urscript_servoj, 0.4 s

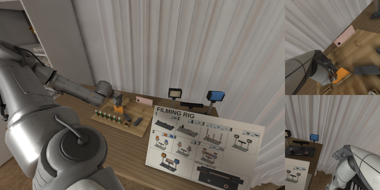R joints 69 57 -33 93 -100 82 -141, 649 -146 320, -10 28 -96, 98 21 -4, 104, tips 9 -10 133, 25 112 135, 7 113 135, -11 113 131. L joints 64 119 -109 122 26 -30 86, 422 651 81, -5 11 -99, -92 -40 0, 0, tips 17 -43 134, 26 -57 135, 7 -57 135, -11 -46 60. Torso joints 667. Base. Head 46 33. Camera 121 71 586, 58 61 -55, 72 -69 0
servoj([1.2088, 1.0005, -0.5798, 1.6239, -1.7535, 1.4399, -2.4596]) # right
rq_move(0) # right
set_thumb([0.009, -0.010, 0.133]) # right
set_index([0.025, 0.112, 0.135]) # right
set_middle([0.007, 0.113, 0.135]) # right
set_ring([-0.011, 0.113, 0.131]) # right
servoj([1.1100, 2.0722, -1.9091, 2.1351, 0.4588, -0.5220, 1.5069]) # left
rq_move(255) # left
set_thumb([0.017, -0.043, 0.134]) # left
set_index([0.026, -0.057, 0.135]) # left
set_middle([0.007, -0.057, 0.135]) # left
set_ring([-0.011, -0.046, 0.060]) # left
set_torso([0.667])
set_base([0.000, 0.000, 0.0000])
set_head([0.8092, 0.5718])

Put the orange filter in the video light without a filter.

servoj([1.1088, 2.1104, -1.8434, 2.1700, 0.5756, -0.5511, 1.4024]) # left
set_thumb([0.019, -0.060, 0.127]) # left
set_index([0.024, -0.051, 0.132]) # left
set_middle([0.006, -0.049, 0.131]) # left
set_ring([-0.011, -0.045, 0.061]) # left
set_base([0.000, 0.000, 0.0003])
